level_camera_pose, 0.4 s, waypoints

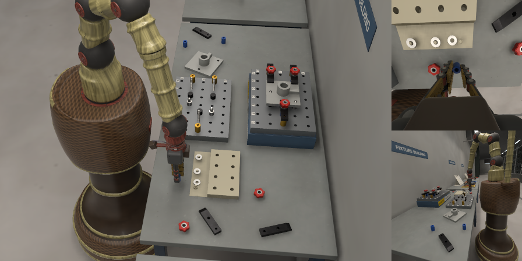R -73 1370 1008, 0 100 0, -8 0 -100, 20. Base. Camera 1427, 0 74 67, 100 0 0
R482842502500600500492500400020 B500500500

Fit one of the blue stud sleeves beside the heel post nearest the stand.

R491827538500600501492501400011
